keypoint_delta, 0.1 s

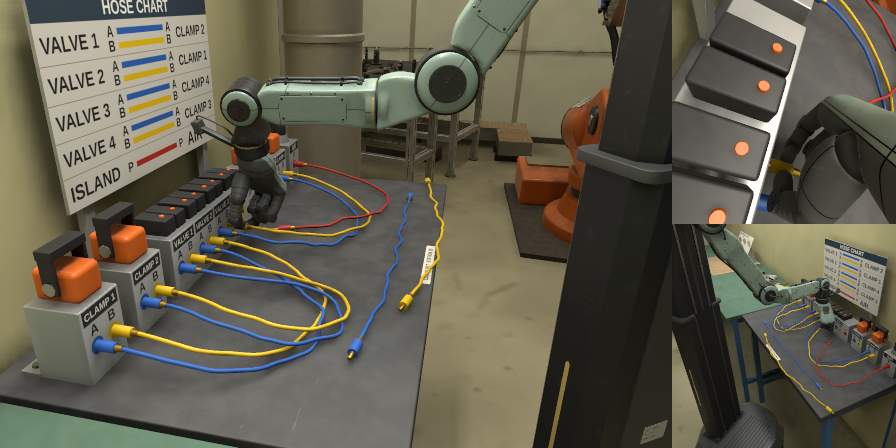R -182 420 960, -25 91 -33, 42 42 80, 0, tips 23 42 129, 26 69 130, 8 54 75, -14 53 67. Base. Camera 462, 0 39 92, 100 0 0

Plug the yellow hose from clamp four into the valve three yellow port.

R496500501502501503498498496t502510495i501490494m500500500r500500500 B500500500
